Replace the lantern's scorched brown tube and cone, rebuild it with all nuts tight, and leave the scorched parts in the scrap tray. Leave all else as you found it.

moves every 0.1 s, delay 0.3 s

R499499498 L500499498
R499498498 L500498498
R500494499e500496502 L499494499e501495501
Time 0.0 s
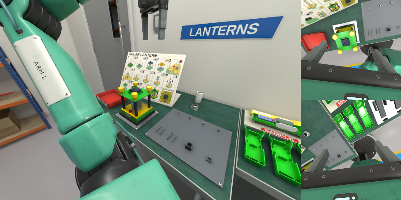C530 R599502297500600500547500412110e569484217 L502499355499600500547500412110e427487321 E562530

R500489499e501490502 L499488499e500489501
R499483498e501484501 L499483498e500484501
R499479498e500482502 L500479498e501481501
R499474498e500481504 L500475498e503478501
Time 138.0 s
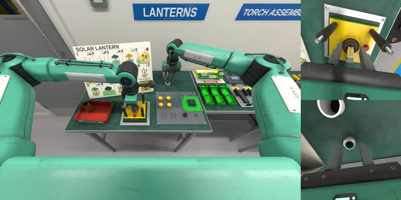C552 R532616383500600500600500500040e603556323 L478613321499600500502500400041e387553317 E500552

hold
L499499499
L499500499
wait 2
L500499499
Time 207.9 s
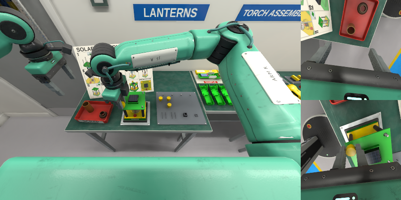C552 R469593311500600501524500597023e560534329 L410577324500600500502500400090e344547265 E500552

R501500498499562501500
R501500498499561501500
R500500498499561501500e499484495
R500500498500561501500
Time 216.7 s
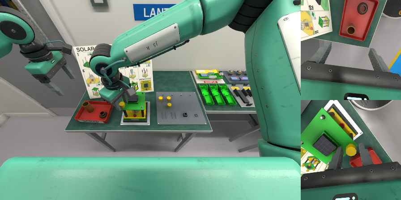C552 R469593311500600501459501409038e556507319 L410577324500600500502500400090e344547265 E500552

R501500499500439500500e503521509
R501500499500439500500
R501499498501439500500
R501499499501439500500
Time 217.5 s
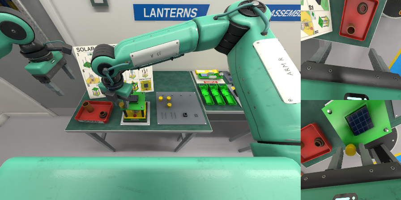C552 R469593311499600500600501491038e560526327 L410577324500600500502500400090e344547265 E500552

R501500499501438499500
R501499499500439499500e498512503
R501499499500447500462
R501499499500489500500
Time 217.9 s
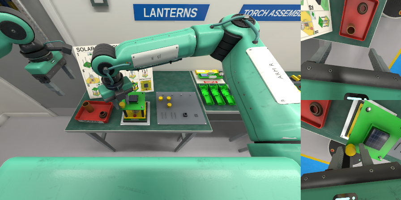C552 R469593311499600500576500565038e560531329 L410577324500600500502500400090e344547265 E500552

R501499499500534500500
R501499499500557500500e500487497
R501499499500561500500
R501499499500561500500
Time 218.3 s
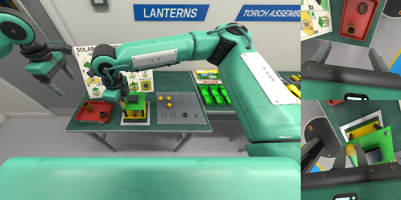C552 R469593311500600500526500597023e560535329 L410577324500600500502500400090e344547265 E500552

R501499499500561500500e499485496
R501499499500562500500
R501499499500562500500
R501499499500561500500e498483494
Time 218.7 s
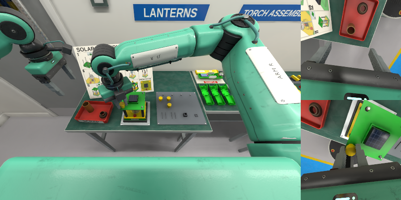C552 R469593311500600500590500544023e560530328 L410577324500600500502500400090e344547265 E500552

R501499499500561501500
R501499499500561501500
R501499499500561500500e495480492
R501499499500561500500
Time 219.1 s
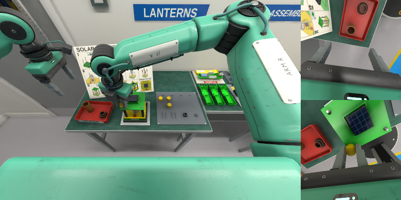C552 R469593311500600501585500447023e559520325 L410577324500600500502500400090e345547265 E500552

R501499499500561500500
R501499499500561500500
R501499499500562500500e493478488
R501499499500562500500
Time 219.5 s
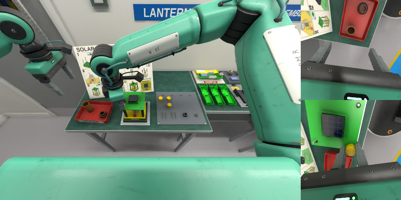C552 R469593311500600501523501403023e558514322 L410577324500600500502500400090e344547265 E500552

R501499499500561500500
R501499499500561500500e489476484
R501499498500561500500
R501500498500561500500
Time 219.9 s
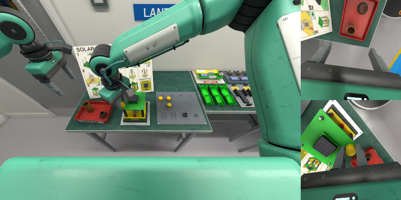C552 R469593311500600501437501422023e555505317 L410577324500600500502500400090e344547265 E500552

R501500499500561500500
R501500499500561500500
R501500498500557500500e482478476
R501500499500536500500
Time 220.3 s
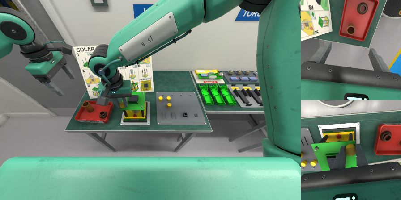C552 R469594311501600501400501500023e551494310 L410577324500600500502500400090e344547265 E500552

R501500499500514500500
hold
hold
R501500499501474500515
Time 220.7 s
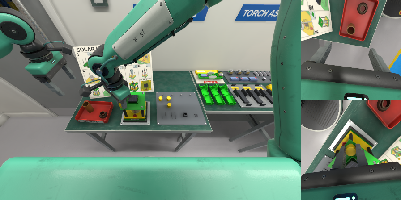C552 R469594312500600500428500570023e545486301 L410577324500600500502500400090e345547265 E500552

R501499499501449500500
R501499499500439500500
R501499499500438500500
R501499499500438500500
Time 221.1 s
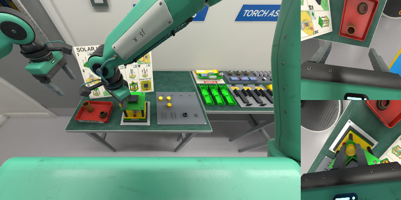C552 R469594312500600501421500561024e546487302 L410577325500600500502500400090e345547265 E500552

R501499499501439500500
R501500499501439500500e509524517
R501500499500439500500
R500499499500439500500
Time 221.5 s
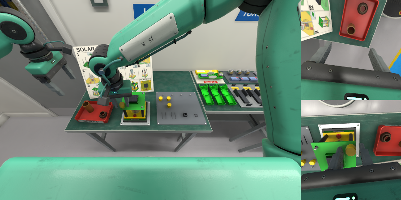C552 R469593311501600500403501475038e553498313 L410577324500600500502500400090e344547265 E500552

R501499499500439500500
R501499499500439500500e505522511
R501499499500439500500
R501499499501439500500
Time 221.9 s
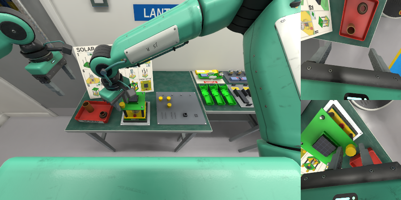C552 R469594311500600501470501405038e557511321 L410577324500600500502500400090e344547265 E500552

R501500499500439500500
R501500499500439500500e502519507
R501499499500439500500
R501499499500439500500
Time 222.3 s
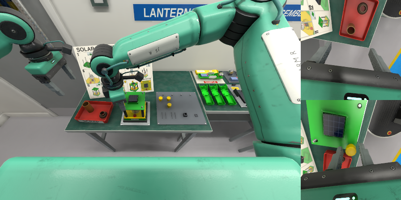C552 R469593311500600501546501411038e559517324 L410577324500600500502500400090e345547265 E500552

R501500499500439500500e501517506
R501500499500439500500
R501499499501439500500
R501499499501439500500
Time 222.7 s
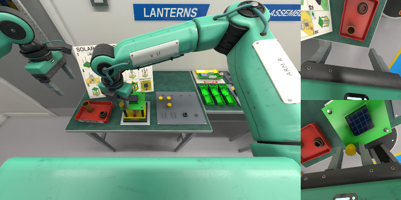C552 R469593311500600500598500480038e560525327 L410577324500600500502500400090e345547265 E500552

R501499499501438500500
R501499499500438500500e498511502
R501500499500447500462
R501499499500489500500
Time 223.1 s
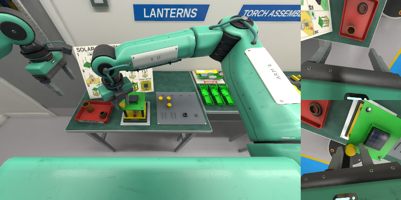C552 R469594311500600500577500564038e560532329 L410577324500600500502500400090e344547265 E500552

R501499499500534500500
R501499499500557500500
R501499499500561500500
R501499499500561500500e499484496
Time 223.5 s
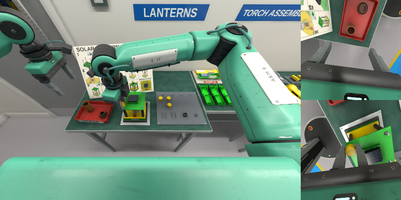C552 R469593311500600500526500597023e560535329 L410577324500600500502500400090e344547265 E500552

R501499499500561500500
R501499499500562500500
R501499499499562500500
R501499499499561500500e498484495
